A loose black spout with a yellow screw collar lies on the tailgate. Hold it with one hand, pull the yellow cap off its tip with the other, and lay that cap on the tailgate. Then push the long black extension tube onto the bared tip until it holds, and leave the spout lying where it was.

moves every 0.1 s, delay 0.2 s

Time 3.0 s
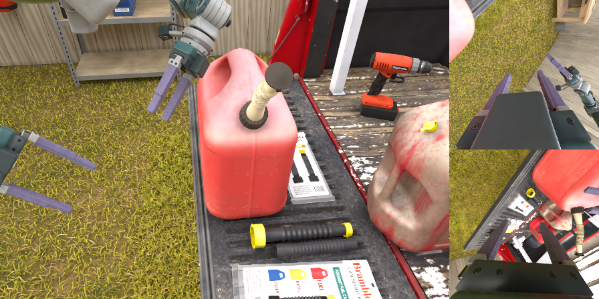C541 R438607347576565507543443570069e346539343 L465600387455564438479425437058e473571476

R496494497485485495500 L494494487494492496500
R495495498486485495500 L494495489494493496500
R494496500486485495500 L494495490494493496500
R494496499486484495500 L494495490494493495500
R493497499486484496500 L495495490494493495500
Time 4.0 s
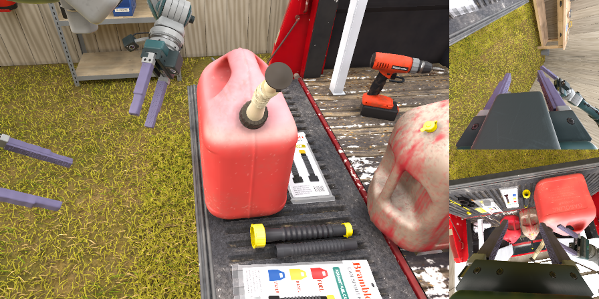C541 R432604345579559520491480598069e350525336 L459595377479555419481417448058e459576478

R488500498489483499500 L498497495496497498500
R489501498491486499500 L498497496497498499500
R491501498493489499500 L499499497497499500500
R494501499495493499500 L499499498498499500500
R497500499496495500500 L500500499
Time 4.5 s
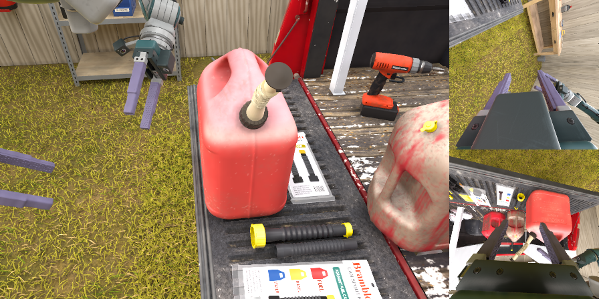C541 R427604344574561528466497594069e351522335 L458594375485551415481414452058e454576478

R498500500498497500500
hold
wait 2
R500501499 L500501500
R500504499e500504500 L500504500e500504500
R500509500e500509500 L500509500e500509500
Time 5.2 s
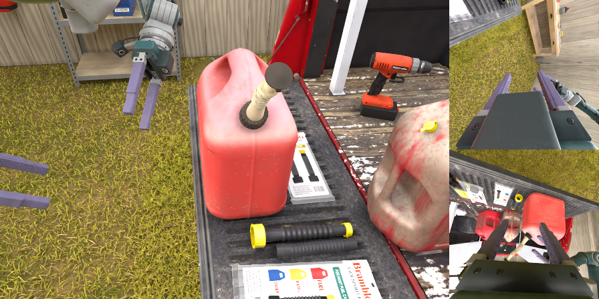C541 R426604344573562530462500592069e351522335 L458594374485550415481414453058e454576478

R500514500e500514500 L500514500e500515500
R500519500e500518500 L500518500e500519500
R500523500e500523500 L500523500e500522501
R500528500e499528501 L500527500e499523501
R500528500e498530502 L500528500e499523501
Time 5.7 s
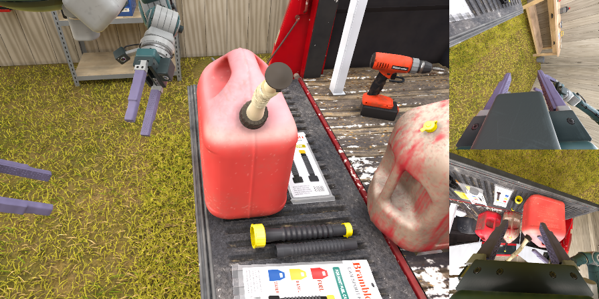C541 R426610344573562530462500592069e351529335 L458599374485550415481414453058e454583478

R500526500e499527501 L500526500e499523501
R501524500e499525501 L500525500e500523501
R500522500e500522500 L500523500e500523501
R500523500e500523500 L500523500e500523500
R500522500e501521499 L500521500e500523500
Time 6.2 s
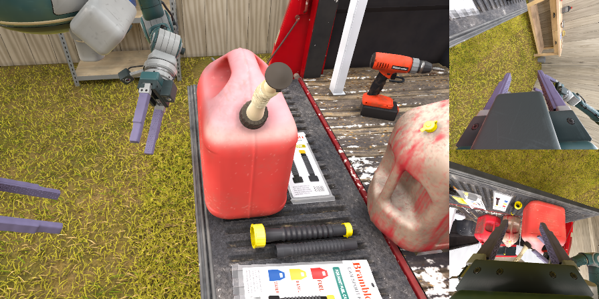C541 R426622344573561530462500592069e351542335 L458612374485550415482414453058e454594478

R500524500e500524500 L500523500e500524500
R500525500e500525500 L500524500e500524501
R501524499e500524500 L500524500e500524500
R500524500e500524500 L500524500e500524501
R500523500e500523500 L500523500e500524500
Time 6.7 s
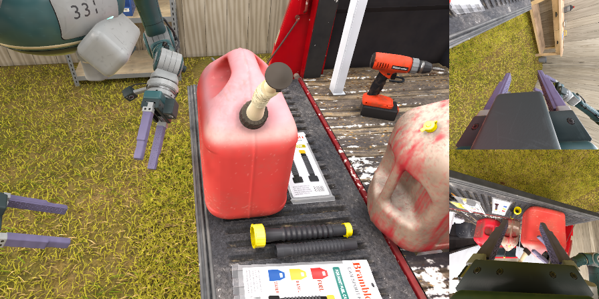C541 R426633344573561530462500592069e351553335 L458623374485550415481414453058e454605478

R500523500e500523500 L500523500e500524500
R500522500e500522500 L500523500e500524500
R500524500e500523500 L500524500e500523500
R500524500e500523500 L500524500e500524500
R500525500e500525500 L500524500e500524500
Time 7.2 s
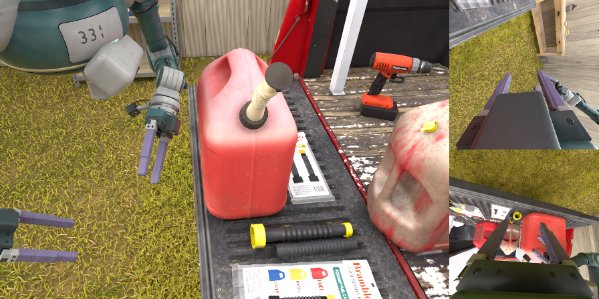C541 R426644344573561530462500592069e351564335 L458634374485550415481414453058e454616478

R500522500e500522500 L500522500e500524500
R500523500e500523500 L500523500e500524500
R500523500e500523500 L500523500e500524500
R500525500e500525500 L500525500e500524501
R500524500e500524500 L500524500e500524500
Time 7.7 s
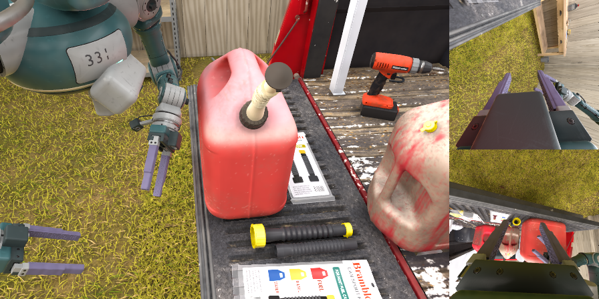C541 R426655344573561530462500592069e351575335 L458645374485550415481414453058e454627478

R500524500e500523500 L500524500e500524500
R500523500e500523500 L500524500e500524500
R500523500e500523500 L500523500e500524500
R500523500e500523500 L500523500e500524500
R500522500e501522499 L500522500e500524500
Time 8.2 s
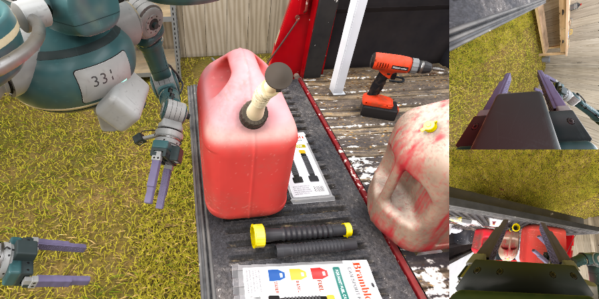C541 R426666344573562530462500592069e351586335 L458657374485550415482414453058e454639478

R500520500e502518498 L500520500e500524499
R500515500e502513498 L500514500e500520499
R500510500e501508499 L500509500e500513500
hold
hold
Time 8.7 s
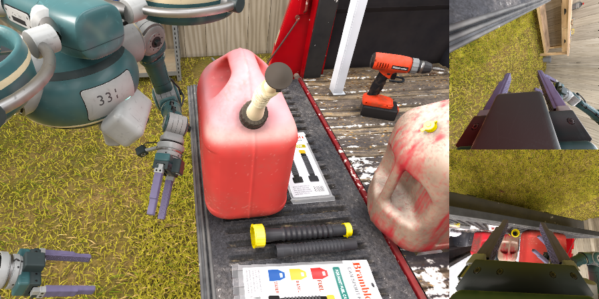C541 R426675344573562530462500592069e351594335 L458665374485550415482414453058e454649478

hold
hold
R503499501498498498500
R506498501495495495500
R509497500492491493500 L500501499501500500500
R510497498489489492500 L500501499502500500500
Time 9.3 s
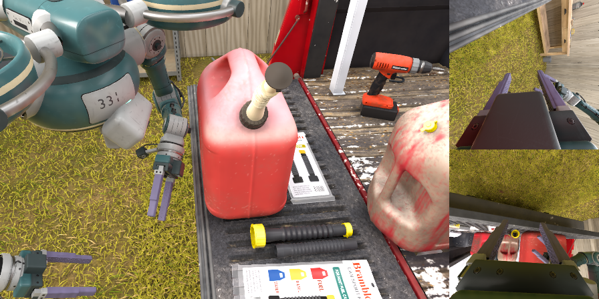C541 R427676344573561530461502592069e351595335 L458666374485550415481414453058e454649478

R509497495486487493500 L501501499503500500500
R508497492484487493500 L501501499503500500500
R507497489483487494500 L501502499503500500500
R506498487483487495500 L500502499504500500500
R505498485483488496500 L500502499504501500500
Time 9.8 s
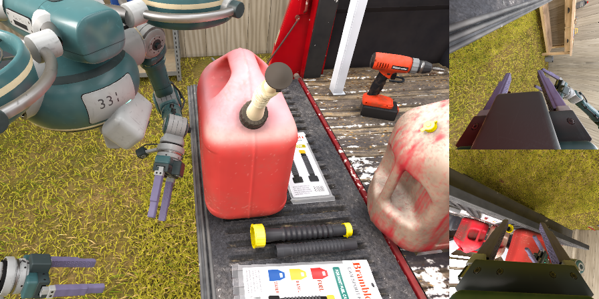C541 R431674342574559532446525580069e350599336 L458666374485553416481416450058e454649476

R504499484483488497500 L501502498504501500500
R504499485483488497500 L501502499504500500500
R504499485482487497500 L501502499505500499500
R506499486482487497500 L500501499504500499500
R508500486482487497500 L500501498504500500500
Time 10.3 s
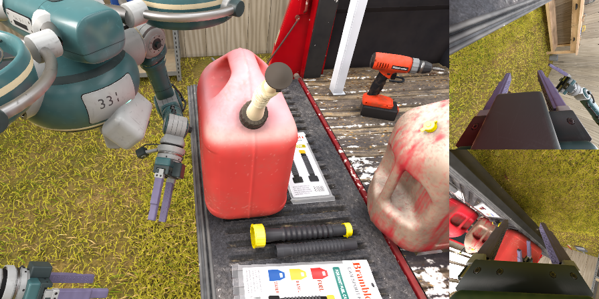C541 R433673335572563530433548557069e351601336 L459667373485558420481419444058e456650472

R510501489483487497500 L500501498503500500500
R512501492484487497500 L500501498503500500500
R516502495485486496500
R520502499485485496500 L501500499
R523503504486484495500 L501499498
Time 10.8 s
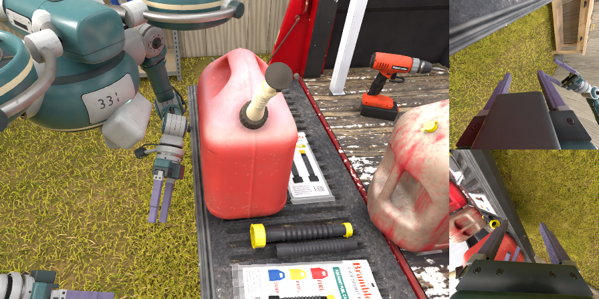C541 R437673330569567527427564525069e354607336 L459668373485563424481422440058e456650469

R526502507487484495500
R529502510488483495500 L500499498
R532501513488483495500 L501499499499500500500
R533500517488483494500 L501498498
R534499519488483494500 L500498499498500501500
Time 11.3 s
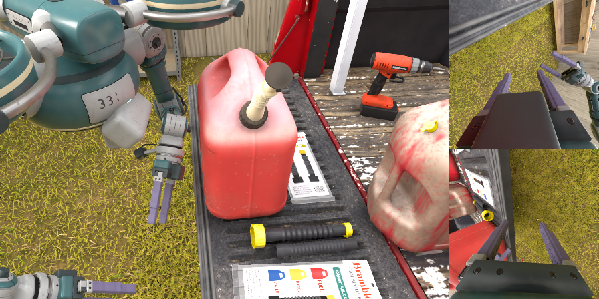C541 R449675332566568531430571491069e362618335 L459667372485563424481423440058e457650468

R535498521488483494500 L500498498498500501500
R535497522488483494500 L500498499497499500500
R535495524489483493500 L500498499497499500500
R535494524488483493500 L499498499
R535492525488483494500 L500498499498500501500
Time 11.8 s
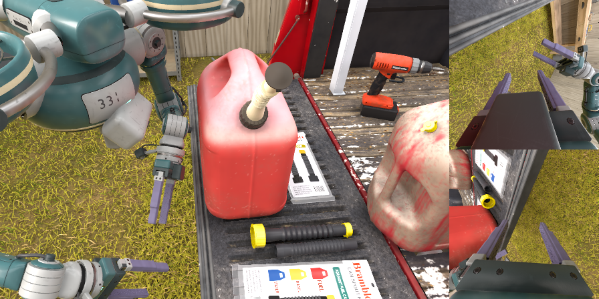C541 R466674342564569536445573459069e376625335 L459666371485560422481420442058e456650469

R534490525487484494500 L500497499497500501500
R532489525487484494500 L500498499497500500500
R532489525487484493500 L500498499497500500500
R531488523487485493500 L500498499497499500500
R530486522486485493500 L500498499
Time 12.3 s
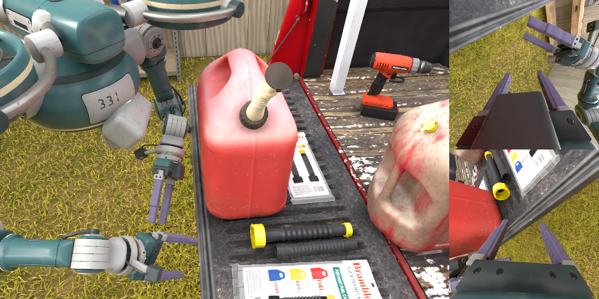C541 R482670354560570539467566433069e392627337 L459665371485557419482418446058e455650470

R529485521485486493500 L500498500498500500500
R528485519484487493500 L500498499498500500500
R527484516483488493500 L500498500498500501500
R525483513483489493500 L499499500498500501500
R522484509484490494500 L500499499
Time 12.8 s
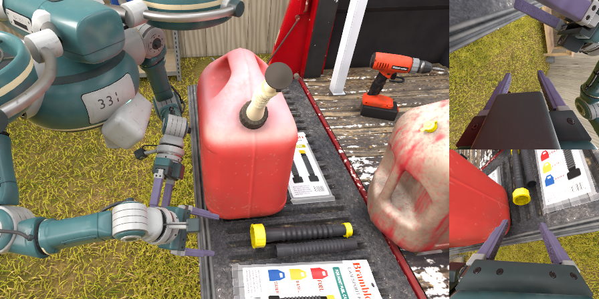C541 R496663363559572535492549413069e406624339 L459664370486554417483416449058e455650471

R519486505486492495500
R513489502490495496500
R508493500494497497500
R505496500496499498500
R504497500497499499500
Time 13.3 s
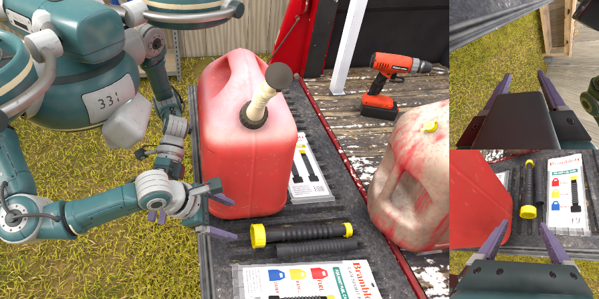C541 R505657367561574527507529404069e414620341 L459664370485552416483415450058e455650472

R503497500498499499500
hold
hold
hold
R500503500 L500502500
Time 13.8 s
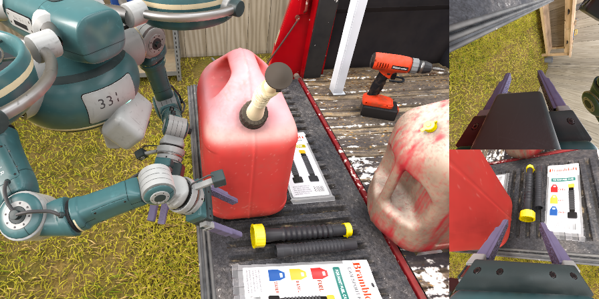C541 R506655367562574525509525404069e415620341 L459664370485552416483415450058e455650472

R500510500e500509500 L500509500e499509501
R500519500e500518500 L500518500e498518501
R499525500e500525500 L500525500e499524501
R500526500e500525500 L500526500e499524502
R500523500e500523500 L500524500e500523501
R500517500e501519499 L500517500e500522500
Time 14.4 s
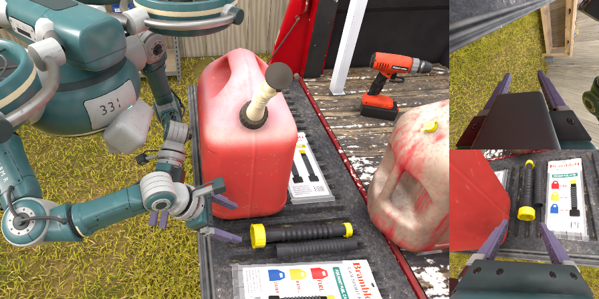C541 R506663367562574525509525404069e415627341 L459671370485552416483415450058e454657472

Le500513499
hold
hold
hold
hold
